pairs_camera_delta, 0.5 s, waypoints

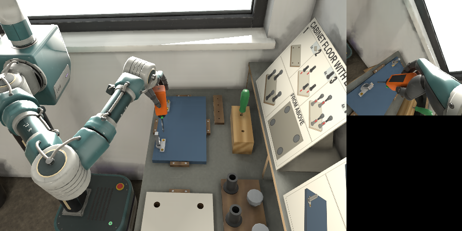R -53 -57 964, 37 63 68, -19 -66 72, 35, tips 19 21 124, 22 71 125, 4 70 125, -12 69 122, -28 68 110. Base. Camera 851, -6 -71 -70

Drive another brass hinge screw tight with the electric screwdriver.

position x=+7 y=-81 z=+73 rotation rx=+0.4 ry=+8.1 rz=+7.3 grip=-15 thumb thumb_x=-4 thumb_y=+39 thumb_z=-15 index index_x=-1 index_y=-23 index_z=-8 middle middle_x=+1 middle_y=-11 middle_z=-4 ring ring_x=+1 ring_y=-8 ring_z=-2 little little_x=+0 little_y=+0 little_z=+0 | base forward=+0 left=+0 turn_left=+0.0
